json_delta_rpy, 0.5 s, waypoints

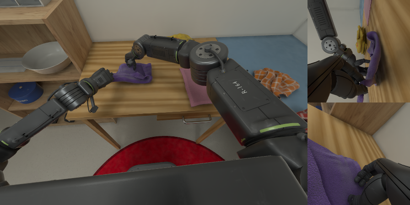R 676 66 795, 3 3 -100, 77 64 5, 26, tips 13 20 104, 18 58 105, 3 58 105, -11 59 102, -23 60 91. L 531 164 861, 77 14 -62, -38 88 -27, 0, tips 14 -32 106, 20 -46 107, 4 -42 107, -11 -38 102, -23 -40 92. Base. Head -6 57. Camera 123 -6 1264, 54 -5 -84, -10 -100 0

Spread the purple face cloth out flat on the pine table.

{"right": {"position": {"x": 0.0, "y": 0.0, "z": -1.7}, "rotation": {"roll": 0.0, "pitch": -0.1, "yaw": 0.0}, "thumb": {"thumb_x": 0.7, "thumb_y": -0.3, "thumb_z": 0.3}, "index": {"index_x": 0.1, "index_y": 0.0, "index_z": 0.0}, "middle": {"middle_x": -0.1, "middle_y": 0.4, "middle_z": 0.1}, "little": {"little_x": -0.4, "little_y": -0.2, "little_z": 0.3}}, "left": {"position": {"x": -1.3, "y": 0.3, "z": 0.2}, "rotation": {"roll": 0.8, "pitch": -0.6, "yaw": 0.4}, "thumb": {"thumb_x": 2.0, "thumb_y": -25.0, "thumb_z": -11.0}, "index": {"index_x": -3.0, "index_y": 14.0, "index_z": -5.0}, "middle": {"middle_x": 0.0, "middle_y": 8.0, "middle_z": -4.0}, "ring": {"ring_x": 0.0, "ring_y": -2.0, "ring_z": 0.0}, "little": {"little_x": 0.0, "little_y": -2.0, "little_z": 0.0}}, "base": {"forward": 0.7, "left": 0.0, "turn_left": 0.0}, "head": {"pan": 0.0, "tilt": -0.1}}
